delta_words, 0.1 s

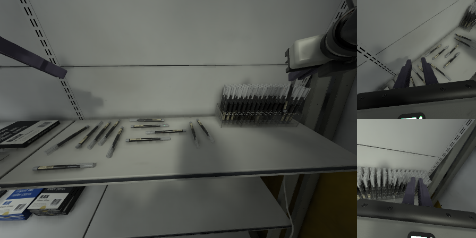R 347 70 364, 41 47 78, 91 -25 -33, 9. L -318 53 329, 39 67 63, 86 0 -52, 30. Base. Head 13 31. Camera 1367, 0 51 86, 100 0 0

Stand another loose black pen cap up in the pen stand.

R right 2 down 5 away 16 tipnear 2 close 9 B500500500
